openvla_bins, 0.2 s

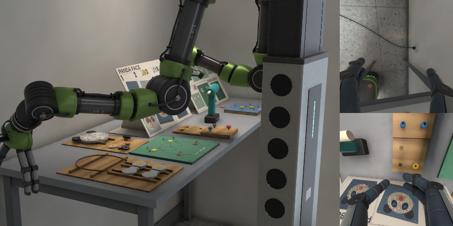R 62 -51 1893, 2 96 29, -27 29 -92, 28, tips 0 -23 145, 12 22 146, -12 22 146. L -404 170 1170, -16 97 19, -82 -24 53, 126, tips 0 75 145, 12 -74 147, -12 -74 147. Base. Camera 495, 0 -97 -23

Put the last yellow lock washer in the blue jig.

125 149 109 129 127 127 56 128 128 128 128 128 128 128 128 128 128 128 128 128 128 128 255 128 128 128 128 128 128 128 128 128 128 128 128
